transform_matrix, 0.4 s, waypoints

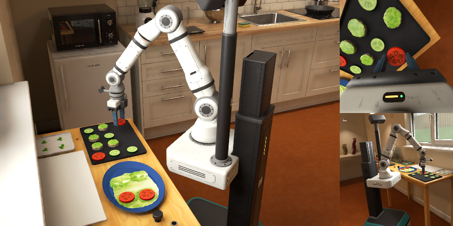R 471 121 69, 0 -1 -100, 16 -99 0, 51. Base. Camera -535 1289 870, 47 -76 -45, -85 -52 -1
matrix: 0.987 0.163 -0.005 0.471 0.163 -0.987 -0.005 0.121 -0.006 0.004 -1.000 0.069; gripper: 0.051
base: 0.000 0.000 0.000

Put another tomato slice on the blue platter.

matrix: 0.986 0.168 -0.008 0.411 0.168 -0.986 -0.003 0.201 -0.008 0.002 -1.000 0.069; gripper: 0.050
base: 0.000 0.000 -0.001
